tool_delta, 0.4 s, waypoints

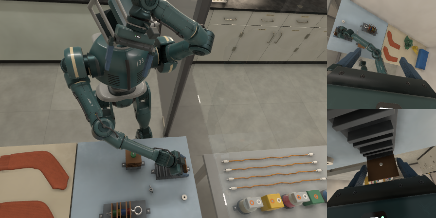R 249 1102 376, 67 74 9, -12 -1 99, 84. L -53 499 470, -20 83 -52, -93 -33 -18, 110. Base. Camera 1153, 10 83 55, 99 -12 0

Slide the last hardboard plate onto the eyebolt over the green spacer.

R505500506500500500500 L500500500 B500500500
